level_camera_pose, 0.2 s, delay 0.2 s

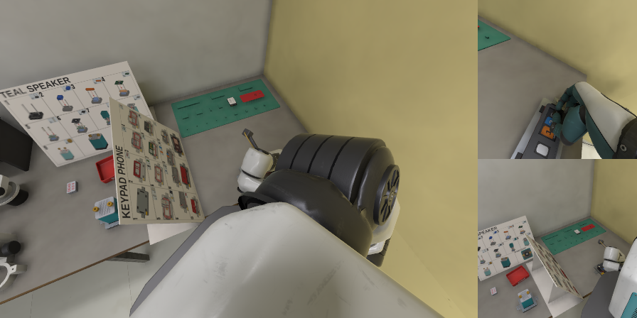R 124 656 359, -9 97 21, 92 -1 40, 1, tips 17 34 106, 18 56 109, 7 44 68, -10 41 61, -22 40 55. Base. Head -50 60. Camera 684, 0 87 50, 100 0 0
R531664340491597521592499540001t500500500i500500500m500500500r500500500l500500500 B500500500 E500500

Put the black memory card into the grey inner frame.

R531666340490596525592500538001t500503498i500497498
